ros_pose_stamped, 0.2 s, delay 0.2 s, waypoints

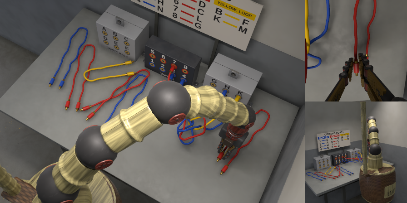R 523 -381 86, -7 2 -100, -9 -100 -1, 15. Base. Camera -112 -385 1450, 44 23 -87, 50 -86 2
pose: {position: {x: 0.5229, y: -0.3813, z: 0.0856}, orientation: {x: -0.998, y: 0.045, z: 0.038, w: 0.008}}
gripper: {position: 0.0148}
base: {forward: 0.0000, left: 0.0000, turn_left: 0.000}

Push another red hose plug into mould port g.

pose: {position: {x: 0.5351, y: -0.3626, z: 0.1756}, orientation: {x: -0.988, y: -0.137, z: 0.078, w: -0.003}}
gripper: {position: 0.0000}
base: {forward: 0.0001, left: 0.0002, turn_left: 0.000}
